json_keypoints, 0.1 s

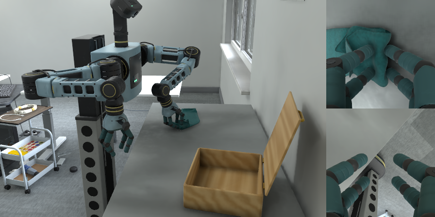R 170 -467 141, 0 0 -100, -70 -71 0, 33, tips 19 -25 131, 19 25 131, -19 24 131, -19 -24 131. L 291 96 20, 29 32 -90, -60 -67 -44, 12, tips 19 12 131, 19 -16 131, -19 -16 131, -19 15 131. Base. Camera 530 -1436 639, -19 93 -32, 98 19 -1
{"right": {"points": [170.3, -466.9, 260.9, 188.8, -447.9, 140.9, 151.7, -485.7, 140.9], "thumb": [19.0, -24.6, 131.1], "index": [18.6, 24.5, 131.1], "middle": [-18.6, 24.0, 130.6], "ring": [-18.6, -24.2, 131.0]}, "left": {"points": [255.2, 57.3, 128.2, 280.9, 85.5, 13.4, 300.2, 106.9, 27.4], "thumb": [18.9, 12.1, 131.4], "index": [18.6, -16.2, 131.2], "middle": [-18.6, -15.6, 131.1], "ring": [-18.6, 15.3, 130.7]}, "base": [0.0, 0.0, 0.000]}

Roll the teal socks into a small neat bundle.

{"right": {"points": [170.4, -467.0, 260.9, 188.9, -447.9, 140.9, 151.6, -485.9, 140.9], "thumb": [19.0, -25.4, 131.2], "index": [18.6, 24.4, 131.1], "middle": [-18.6, 24.6, 130.7], "ring": [-18.6, -24.5, 131.0]}, "left": {"points": [261.4, 62.0, 135.5, 286.7, 91.6, 21.4, 300.1, 107.1, 30.6], "thumb": [18.9, 6.1, 131.4], "index": [18.6, -11.2, 131.2], "middle": [-18.6, -10.6, 131.1], "ring": [-18.6, 11.3, 131.2]}, "base": [0.0, -0.1, 0.000]}
